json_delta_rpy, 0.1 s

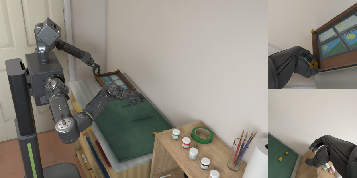R 461 -389 1159, 42 -4 -91, 90 -8 42, 29, tips 13 19 105, 20 60 105, 5 60 105, -8 34 55, -18 32 50. L 518 469 896, -2 -1 -100, -91 -41 2, 18, tips 14 -24 104, 20 -55 105, 5 -54 105, -8 -36 47, -18 -35 42. Base. Camera -133 -1462 2000, 40 75 -52, 90 -43 6

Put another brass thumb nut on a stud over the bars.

{"left": {"position": {"x": 0.6, "y": 1.1, "z": -0.4}, "rotation": {"roll": 0.0, "pitch": 0.4, "yaw": -6.9}, "grip": 0.05}}
